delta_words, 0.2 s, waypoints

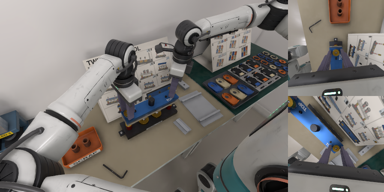R 138 459 429, -1 100 0, 36 0 93, 39. L -55 460 314, 0 100 1, -61 0 79, 39. Base. Camera 605, 2 76 65, 100 -2 0

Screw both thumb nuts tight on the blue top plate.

R away 1 ccw 11 close 39 L right 0 ccw 11 close 39 B500500500
